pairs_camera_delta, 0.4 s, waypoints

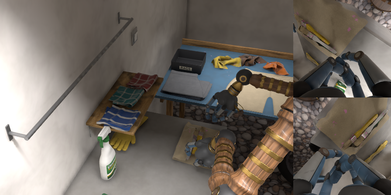R 348 111 1927, -48 75 45, -85 -53 -2, 13, tips 0 -12 175, -25 0 113, 0 20 179, 15 0 152. L 236 293 1693, -28 44 85, 75 65 -9, 37, tips 0 10 175, -25 0 113, 0 -47 179, 15 0 152. Base. Camera 2206, -1 -81 -59

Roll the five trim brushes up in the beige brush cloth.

R: position x=+0 y=+0 z=+0 grip=+1 thumb thumb_x=+0 thumb_y=+0 thumb_z=+0 index index_x=-1 index_y=+0 index_z=+0 middle middle_x=+0 middle_y=+0 middle_z=+0 ring ring_x=+2 ring_y=+0 ring_z=-2 | L: position x=-29 y=+6 z=+43 rotation rx=-3.6 ry=+6.4 rz=+10.1 grip=+1 thumb thumb_x=+0 thumb_y=+0 thumb_z=+0 index index_x=-1 index_y=+0 index_z=+0 middle middle_x=+0 middle_y=+0 middle_z=+0 ring ring_x=+3 ring_y=+0 ring_z=-2
